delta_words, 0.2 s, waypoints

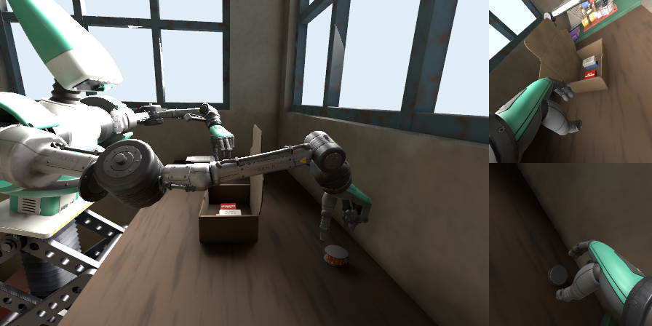R 215 280 486, -1 100 -1, 81 1 59, 80, tips 15 -1 124, 23 94 125, 7 94 126, -10 40 66, -21 39 60. L -89 223 904, 9 98 -15, -54 18 83, 52, tips 15 -13 125, 24 -80 125, 6 -80 126, -10 -40 66, -22 -39 60. Base. Camera 360, 0 25 97, 100 -2 0

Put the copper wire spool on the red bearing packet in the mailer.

R left 1 down 31 away 1 close 9t500505500i500494500m500496500r500500500l500500500 L open 1t500501500i500500500m500500500r500500500l500500500 B500500500
